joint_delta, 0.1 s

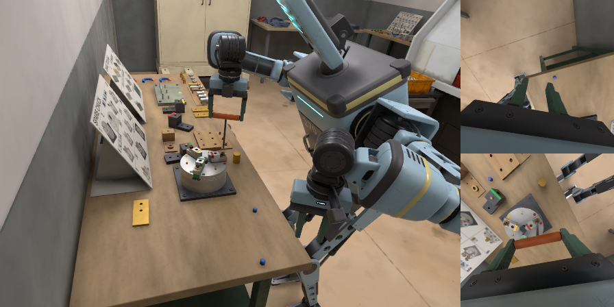R joints 130 17 -74 98 103 -107 -165, 446 -31 252, 1 0 -100, -93 36 0, 89. L joints 133 85 -87 120 -80 104 -83, 383 428 182, 0 0 -100, 87 -49 0, 36. Torso joints 382. Base. Camera 714 813 661, -28 -80 -53, -96 28 8

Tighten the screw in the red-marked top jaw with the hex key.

R500499499499500500500490
